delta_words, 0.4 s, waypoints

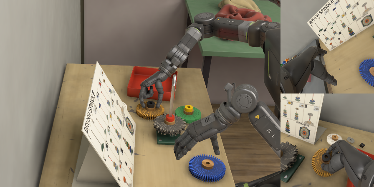R 97 989 1565, 3 87 -50, -100 0 -5, 26, tips 15 18 124, 15 74 125, 6 45 63, -10 43 56, -22 41 51. L 217 842 1090, 0 100 0, 100 0 5, 96, tips 15 12 123, 21 -106 124, 4 -106 125, -13 -107 122, -28 -104 102. Base. Camera 1027, 3 51 86, 100 -6 0

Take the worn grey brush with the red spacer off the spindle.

R right 15 up 34 near 24 tipaway 0 open 9t500494500i500508500m500499509r500498506l501498505 L right 1 B500500500
